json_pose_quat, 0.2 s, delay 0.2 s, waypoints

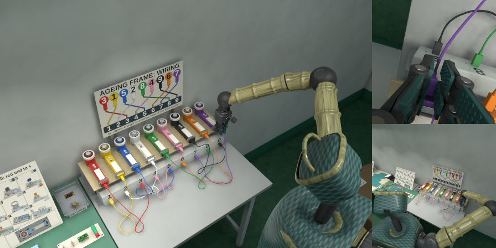R 760 -439 146, 4 -2 -100, 21 98 -2, 12. Camera -10 711 1464, 49 -54 -68, -73 -68 2
{"arm": {"position": [0.760, -0.439, 0.146], "rotation": [0.022, 0.103, 0.994, -0.010], "gripper": 0.012}}

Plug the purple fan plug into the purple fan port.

{"arm": {"position": [0.759, -0.438, 0.146], "rotation": [0.023, 0.102, 0.994, -0.009], "gripper": 0.000}}
